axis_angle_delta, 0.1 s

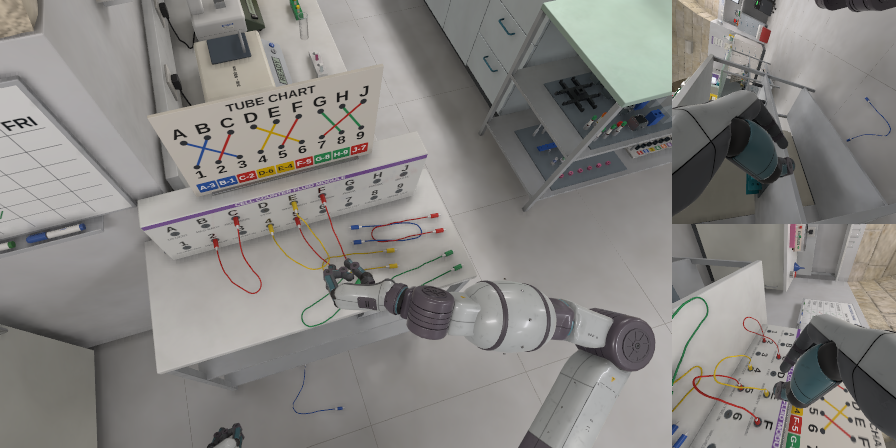R 732 -59 1108, 87 4 -50, -2 100 5, 8, tips 21 38 153, 23 78 155, 9 55 92. L 490 374 617, 57 -4 -82, 0 100 -6, 7, tips 22 -38 153, 23 -78 155, 9 -54 93. Base. Camera 427 47 2002, 42 -13 -90, -29 -96 0

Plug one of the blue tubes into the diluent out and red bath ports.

right position: 0.0 0.0 0.0; thumb: 0.0 0.0 0.0; index: 0.0 0.0 0.0; middle: 0.0 0.0 0.0
left position: 0.0 0.0 -1.9; rotation: 0.20 -0.95 -0.22 0.1; gripper: 0.7; thumb: 0.0 0.1 0.0; index: 0.0 0.0 0.0; middle: 0.0 0.0 -0.1
